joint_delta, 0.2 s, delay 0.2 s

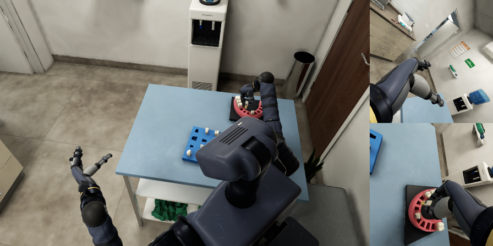R joints 25 41 29 77 34 -93 -40, 485 -624 978, -14 -15 -98, 98 9 -15, 5, tips 15 32 124, 16 58 125, 7 45 62, -10 42 56, -22 42 51. L joints 11 18 15 139 40 -66 87, 510 217 1228, 58 -81 -5, -81 -58 5, 96, tips 15 12 123, 21 -106 124, 4 -106 125, -13 -107 122, -28 -104 102. Torso joints 766. Base. Camera -101 321 1997, 50 -43 -75, -64 -77 1

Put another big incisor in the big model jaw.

R474482504496494542490495t502516495i503482493m500500500r500500500l501499500 B500500500
